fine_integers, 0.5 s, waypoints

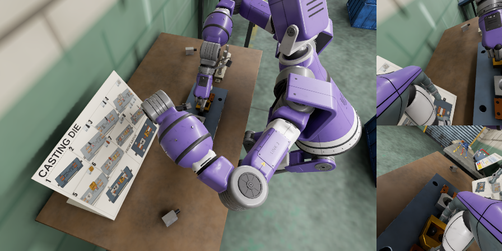R 382 85 56, 2 0 -100, -2 100 0, 36, tips 15 11 125, 15 79 125, 7 45 63, -10 43 56. L 492 281 153, 0 0 -100, -64 77 0, 21, tips 15 -22 124, 15 -72 125, 6 -44 74, -10 -40 66. Base. Camera 240 689 792, 19 -53 -82, -95 -32 -2
38172,8511,5574,-241,31232,43,3610,1465,1085,12456,1465,7870,12535,665,4522,6251,-998,4276,5558,49197,28119,15316,-10707,29497,36,2075,1492,-2199,12402,1505,-7172,12514,635,-4375,7448,-975,-3999,6625,0,0,0

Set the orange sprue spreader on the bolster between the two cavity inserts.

38151,8479,5591,-241,31301,10,5323,1458,38,12393,1472,9187,12536,666,4409,6980,-994,4115,6236,49145,28138,15357,-10708,29498,37,2100,1472,-2170,12405,1484,-7195,12515,653,-4393,7366,-976,-4007,6541,11,-6,-2
